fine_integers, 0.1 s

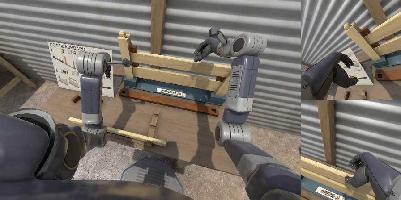R 650 -78 1004, 14 47 -87, 99 0 16, 31, tips 15 24 124, 22 70 125, 4 70 126, -13 71 122, -28 72 109. L 477 325 970, 18 20 -96, -89 -39 -24, 39, tips 15 -20 125, 23 -74 125, 6 -74 125, -10 -40 66, -21 -39 60. Base. Camera 102 18 1379, 53 14 -84, 25 -97 0
65020,-7797,100388,-19656,-20418,-6572,3082,1511,2405,12435,2151,7004,12524,359,6971,12560,-1278,7058,12210,-2790,7183,10937,47673,32481,97014,-24158,15582,-627,3938,1486,-1956,12466,2321,-7372,12520,595,-7416,12536,-975,-3992,6592,-2147,-3896,5956,0,0,0

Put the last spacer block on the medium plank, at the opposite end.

65032,-7816,100365,-19663,-20416,-6573,3080,1528,2399,12433,2148,7011,12522,362,6979,12557,-1275,7065,12207,-2799,7199,10938,43806,35691,94731,-25369,14412,-2180,3932,1497,-1963,12468,2318,-7378,12518,592,-7422,12532,-981,-3993,6575,-2129,-3892,5962,-1,-5,2
